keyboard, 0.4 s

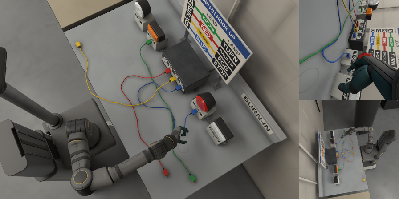R 170 1160 202, 70 70 -12, 18 -1 98, 25, tips 13 13 104, 12 65 105, 6 36 62. Base. Camera 1255, 0 95 32, 100 0 0

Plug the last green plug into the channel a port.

> a5 f3 s45 e16
